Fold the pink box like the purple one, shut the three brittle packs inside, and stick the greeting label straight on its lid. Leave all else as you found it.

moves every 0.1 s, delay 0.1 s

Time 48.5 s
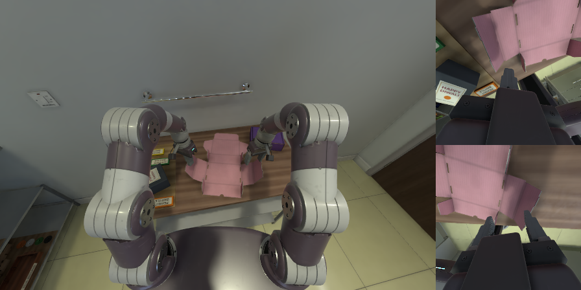C548 R540653357492600498588508546074e545550306 L469652351509599487579485440000e459551304 E500548

R469510502503465494500 L513506468497536502500
R467519502503466496500 L513512470497535499500
R467529503502467498500 L513519472496533496500
R467538503500467500500 L513524473495532494500
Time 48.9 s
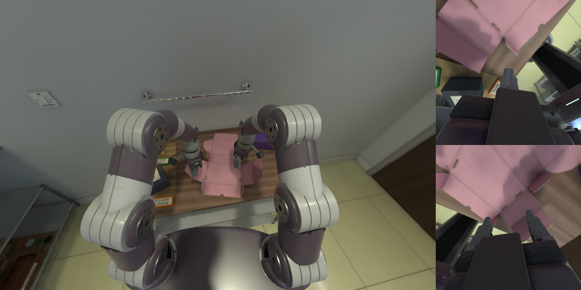C548 R526660359501600500553500585074e535555311 L474657338499598481537483409000e464551302 E500548

R468542503500468501500 L512527475495531493500
R472542502501472501500 L510527478495528494500
R483541500501483501500 L506525486497517496500
R494539499 L502522496
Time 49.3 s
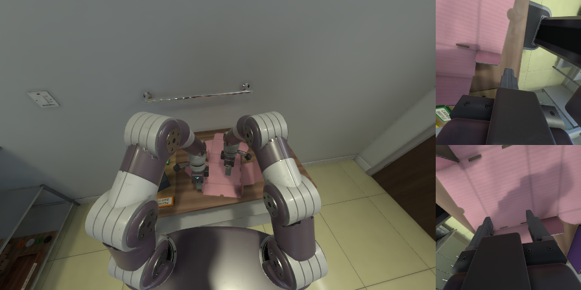C548 R513678360501600499511500599074e527568319 L479669327497597474493474404000e469556306 E500548

R500530499 L501516502
R501520500 L501509505
R501509500 L501498512504500500500
R501505499 L502489519507500499500
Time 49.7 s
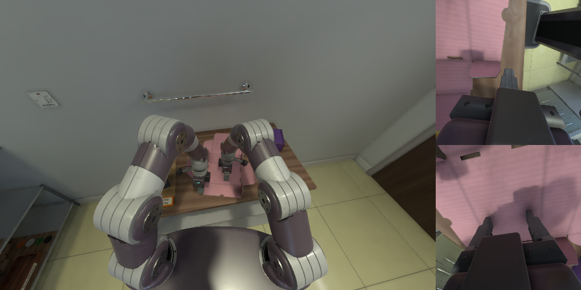C548 R513688360500600500508500600075e526574323 L480675329498597475491475404000e469560309 E500548

L502486524509500499500
L502487527511500499500
L503491530512500499500
L503495531511500499500
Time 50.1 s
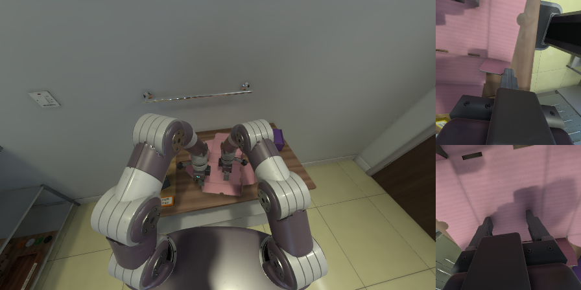C548 R513688361500600500509500600074e526574323 L480669340499599488491488401000e468557307 E500548

L503499531509500499500
L503503530507500500500
L503507525504500500500
L503509521
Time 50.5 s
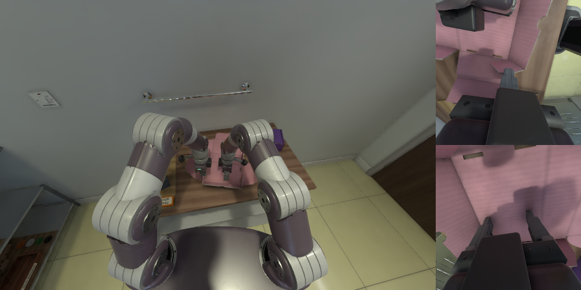C548 R513688361500600500509500600074e526574323 L482669354500600500491500400000e469559310 E500548

L503511518
L503510515
L501496506
L498482501501499500500
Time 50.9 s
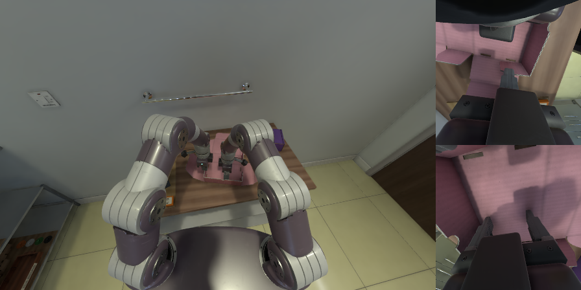C548 R513688360500600499509501600074e526574323 L483670360500600500491500400000e469562314 E500548

L499476517504499499500
L502481535506500499500
L505489547510500499500
L505497551512500499500
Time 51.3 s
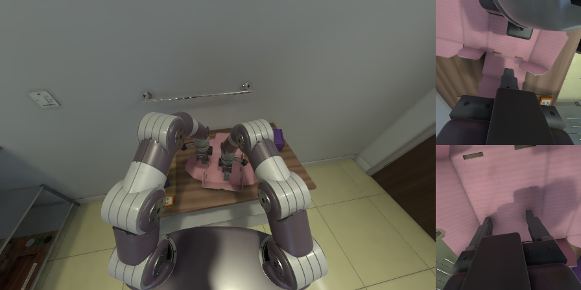C548 R513688361500600500509500600074e526574323 L483662370501600507491507401000e468562315 E500548

L505501553512500499500
L505505552511500499500
L504512545509500500500
L503519537506500500500
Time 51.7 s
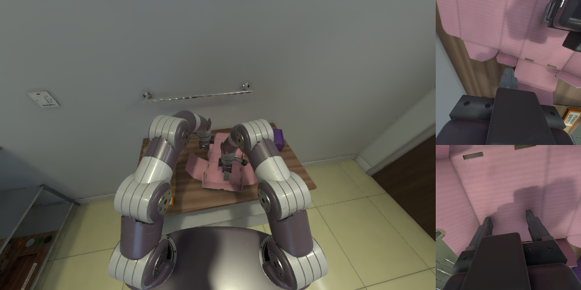C548 R513688360500600500509500600074e526573323 L485664392502597522491522403000e470573324 E500548

L502524523
L501524509
L500512494
L499499483499500500500
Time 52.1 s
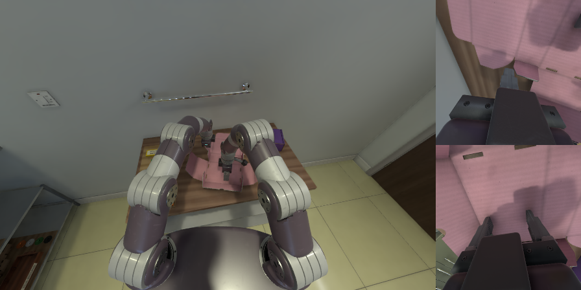C548 R513688360500600499509501600074e526573322 L486673400502597525491525404000e470581327 E500548

L498490477496500500500
L498490471494500501500
L498492468493500501500
L497496466493500501500
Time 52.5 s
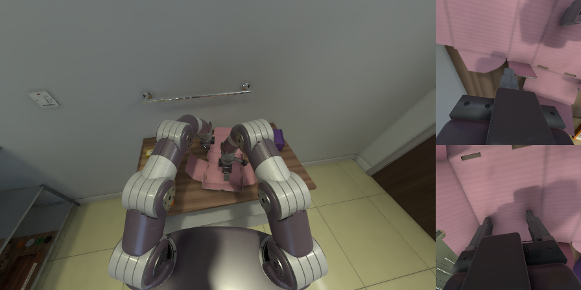C548 R513688360500600499508501600075e526573323 L485669391502598522491522403000e470572323 E500548

L497500465494500501500
L497504466495500500500
L498507471
L499509476
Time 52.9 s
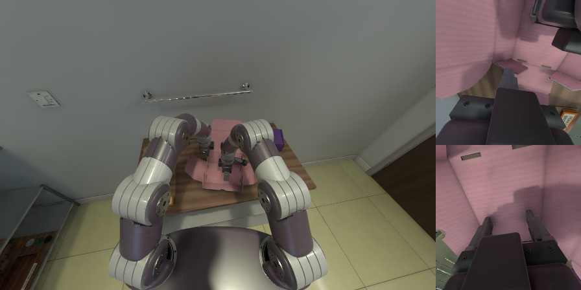C548 R513688360500600499508501600075e526574323 L484668378502599516492516402000e469566318 E500548

L500511479
L501512481
L501510488
L500506496
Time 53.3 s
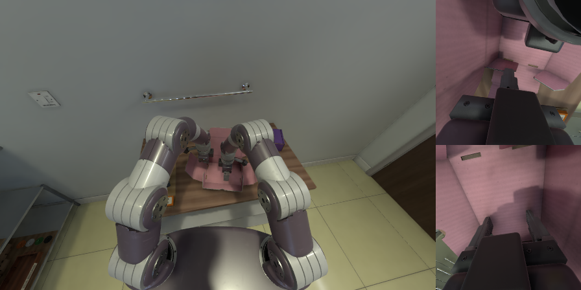C548 R513688361500600499508501600075e526574323 L484672370502599515492515402000e470565316 E500548

hold
hold
R501497499500501500460
R503487498500501500460
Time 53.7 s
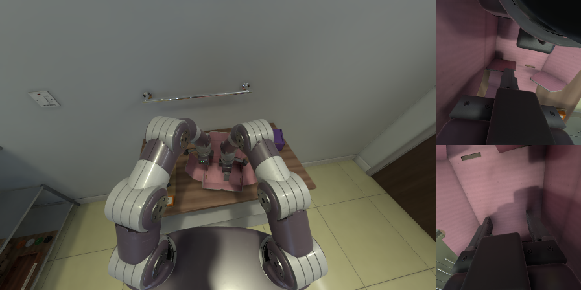C548 R513688360500600499508501600060e526573323 L484672370502599515491515401000e470565316 E500548

R507471495501501500474
R511460490500501500500
R515459485498501500500
R518463483
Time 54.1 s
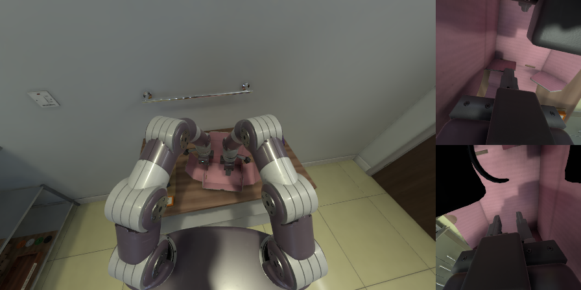C548 R516675357500600499509501600034e530561315 L484672370502599515491515401000e470565315 E500548

R524470478497500500500
R528478473496500500500
R528490471496500500500
R525501473497500500500e512490494 Le501503501
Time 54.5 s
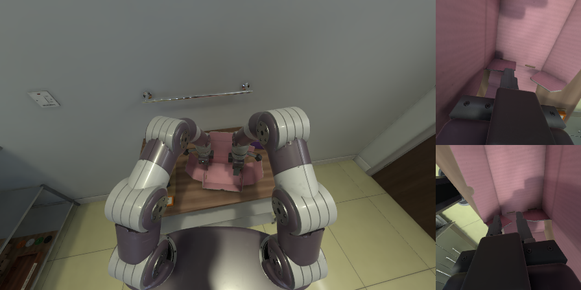C548 R528664346499600495509505599034e537552307 L484672370502599515492515401000e469565316 E500548

R516512482
R507518493
R502513505501500499500
R501503516503500499500
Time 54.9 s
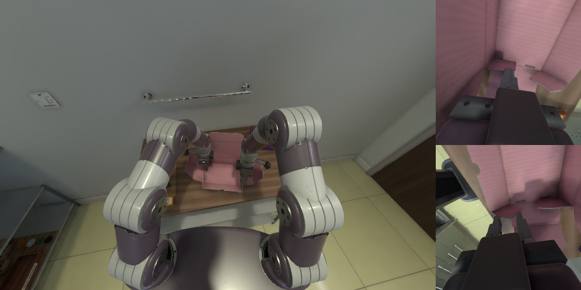C548 R532670342499600494509506599034e539554309 L484673370502599515492515401000e469566315 E500548

R502499520504500499500
R502500520505500499500
R501503519
R500505517
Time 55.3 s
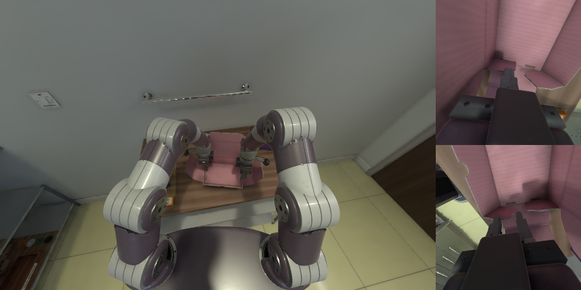C548 R533670350500600499509501600034e539556312 L484673370502599515491515401000e469566315 E500548

R500507515
R500509514
R499511511
R499511507
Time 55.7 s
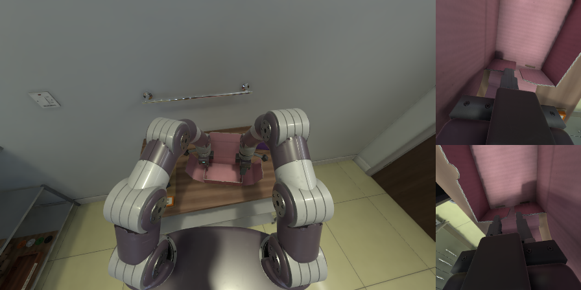C548 R533673357500600499509501600033e539560316 L484673370502599515491515401000e469566315 E500548

R500509502
hold
hold
R500506498500501500495 L498485497496495500540
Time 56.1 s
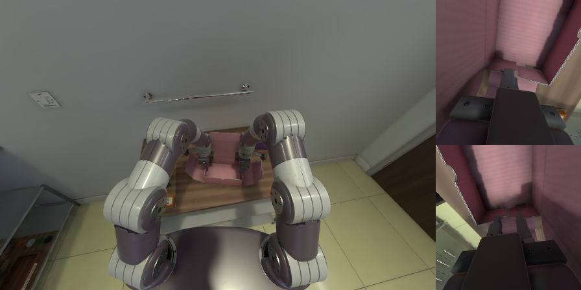C548 R533674359500600500509500600033e539561318 L484673370502599515491515402000e470566316 E500548

R500507498 L495468494492489500540
L491464493492482498540
L487471491493475497516
L485475490494472496500
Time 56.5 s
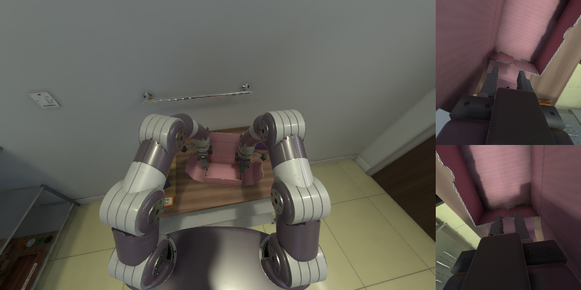C548 R533674359500600501509499600027e539561317 L480660366502600505518505402050e466559312 E500548

L483477491494470495500
L479483494494470495500
L475491498494470495500
L471497502494470494500
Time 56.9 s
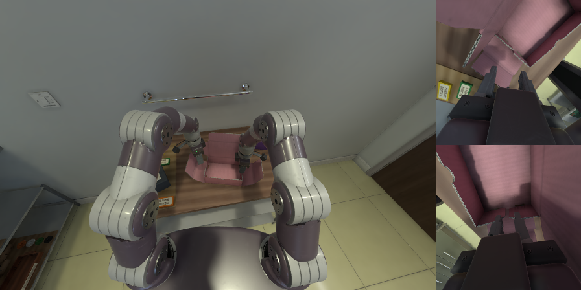C548 R533674359500600501509499600027e539561317 L471654364509600499559494419050e459555309 E500548

L468500504494471494500
L467502504495471494500
L468504504495471494500
L469510505495473494500
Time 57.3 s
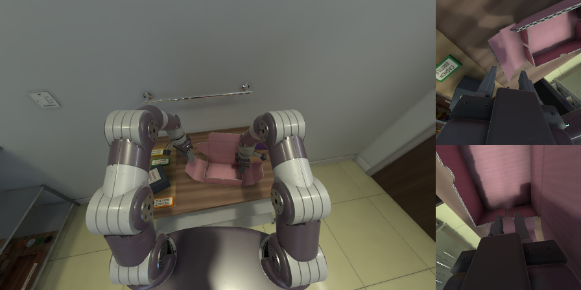C548 R533674359501600501509499600027e539561317 L457655366520598497587481454050e449557312 E500548

L470518505494474494500
L472529505494477495500
L477536505495481496500
L491538503497489496500
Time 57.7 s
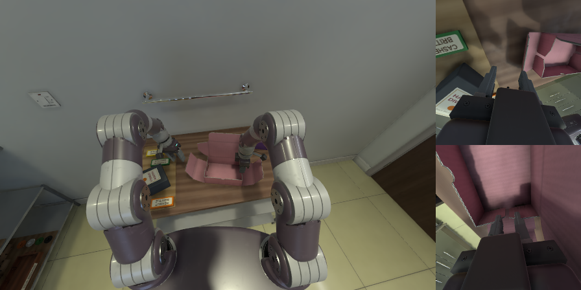C548 R533674359501600501509499600027e539561317 L446664368529596497594471485050e439567319 E500548

L506533499499496497500
L518511498500500497500
L526489497500501496500
L531477497
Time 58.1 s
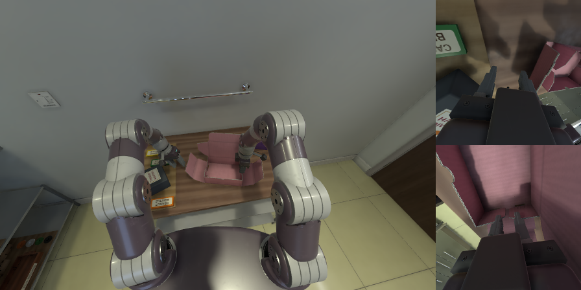C548 R533674359501600501510499600027e539561317 L449674368535594496593465492050e440571321 E500548

L533474496
L536477496500500502500
L539483496500500503500
L540490496501500503500
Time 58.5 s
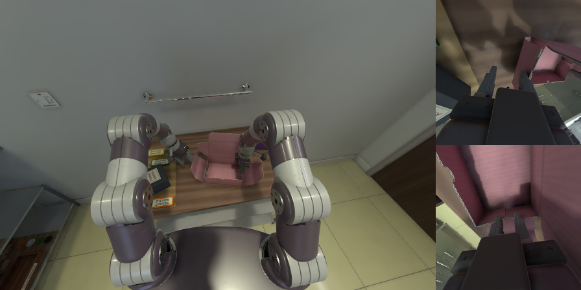C548 R533674359501600501510499600027e539561317 L466663366533594497594467492050e450563317 E500548

L539496497501500503500
L536503496
L532509497
L524516497
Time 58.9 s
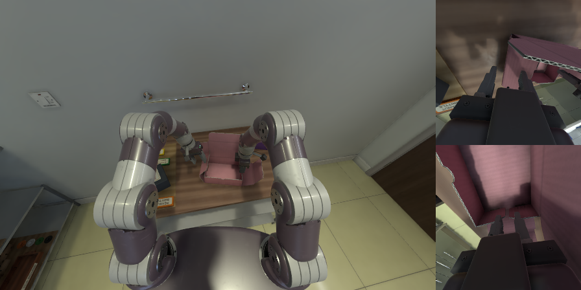C548 R533674359501600501510499600027e539561317 L480664365530595498595470492050e459562316 E500548

L518519498500500500500
L512521498500500501500
L507522498500500503500
R501507496 L503523499502500508500
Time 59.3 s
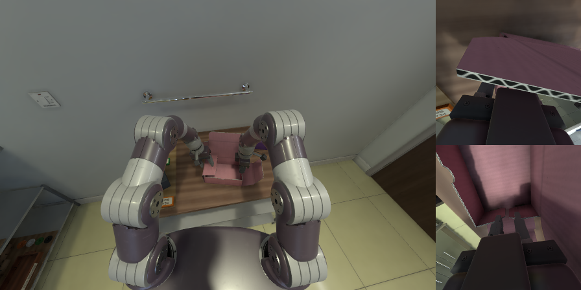C548 R533674359501600501510499600027e539561317 L488673364528596497596472492050e463568319 E500548

L498522502505500514500
R501508496 L494518504511499519500
R501509496 L493512507517499522500
L495508508520500518500
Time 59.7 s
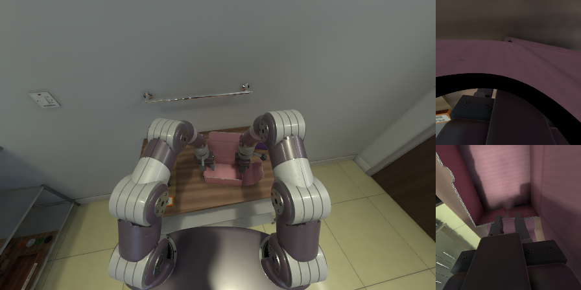C548 R533674360500600502509498600027e539561317 L485681366502599513600499491050e471570318 E500548

L498504509521501513500
L499503507522502509500
L499502507523503504500
Re499506504 L498502506522503501500e490528461
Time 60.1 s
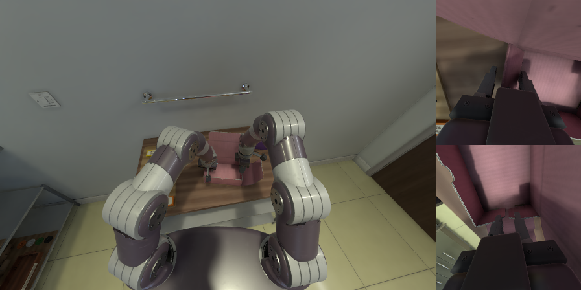C548 R533675360500600502509498600027e539561317 L485683370491591540599514491050e474576307 E500548

L498500504514501501500
L499499502505500501500
hold
L498499501
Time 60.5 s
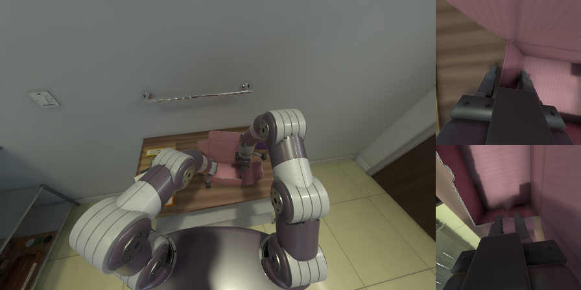C548 R533674360500600502509498600027e539560317 L485682371492583555598516491050e472579301 E500548

hold
hold
L497495500508500500500
Re500504504 L496491500515501499500e489512473
L498496499511501499500e494508485
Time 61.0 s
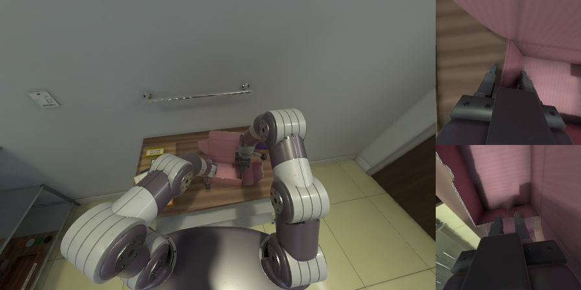C548 R533674360500600502509498600027e539560317 L485681371494577564598516491051e470582295 E500548

L500505500
L502510500
L503512500
R501509496 L503512500
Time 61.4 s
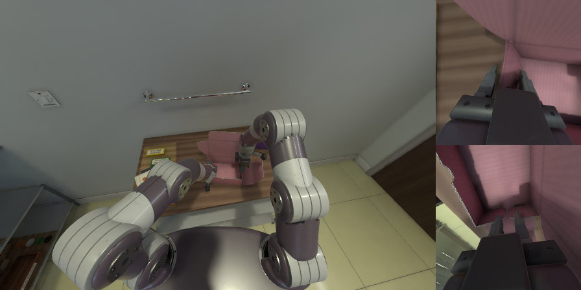C548 R533673360501600502509498600027e540560318 L486682371495576565598515490050e471583295 E500548

hold
L501505501501499501500
L501500502499498501500
L500500503495497501500
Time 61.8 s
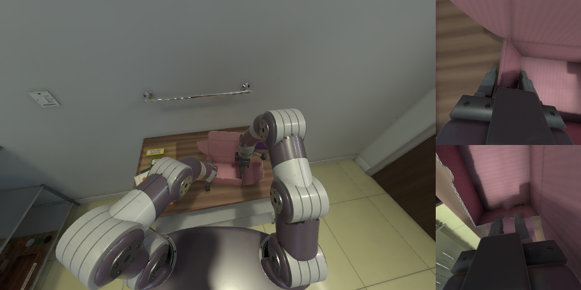C548 R533673360501600502509498600027e539560317 L487682370494579561598515490050e472581297 E500548

L499501504492497501500
L499500503495498501500
L500498501499499500500
hold
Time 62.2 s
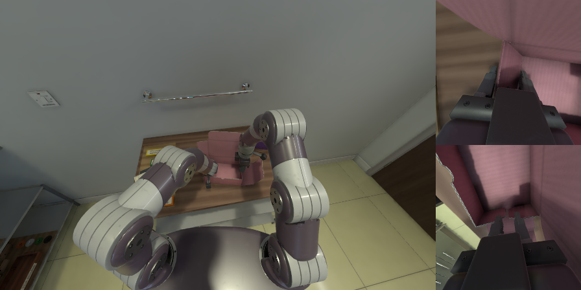C548 R533673360500600502509498600027e539560317 L486682371492583556598515491050e473578302 E500548

hold
hold
hold
L495495501507501500500
Re500506506 L491492500514502500500e487512475
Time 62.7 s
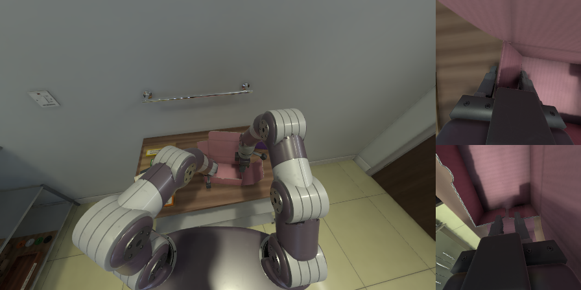C548 R533673359500600502509498600027e539560317 L485681371493580559598516491050e472579299 E500548

Re499505506 L495498499510501499500e493511484
R501509496498500500500 L501506499504500499500e501509498
L504510499
L506513499
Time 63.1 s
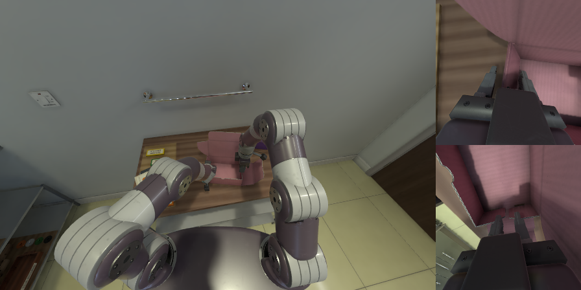C548 R533674360500600502509498600027e540560318 L485681371494575566598515491050e471582296 E500548

L505513499
R501509496
hold
hold
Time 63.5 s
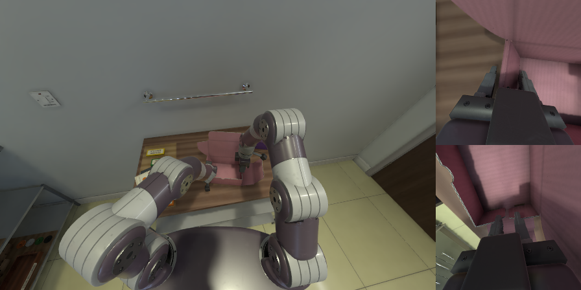C548 R533674360500600502509498600027e539560318 L486682371495576565598515490050e472583297 E500548

L502510500
Re500506504 L503511500e505509503
hold
hold
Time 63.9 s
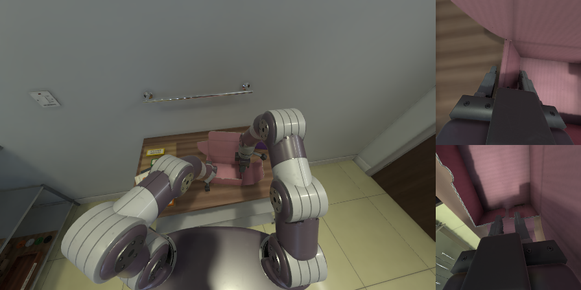C548 R533674360500600502509498600027e540560318 L486682371495576565598515490050e472582298 E500548

L501505501502498501500
L500500501499498501500
L499499502495497502500
L499499503492497502500
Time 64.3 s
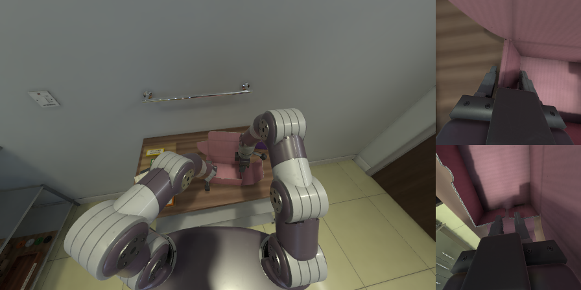C548 R533673360500600502509498600027e539560318 L486682370493580560598516490050e473579301 E500548

L499500502494498501500
hold
hold
hold
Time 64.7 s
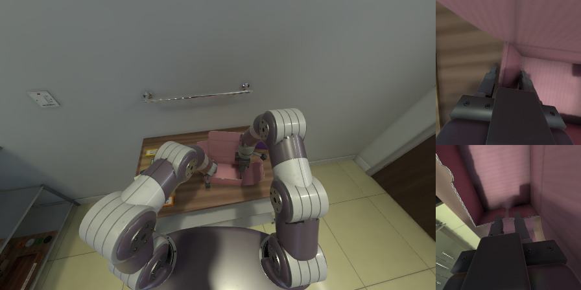C548 R533674360500600502509498600027e539560317 L485682371491583555598516491050e474577304 E500548

L494497501502500500500
L488495501503500499500
L486494501503500499500
L486495501504501500500
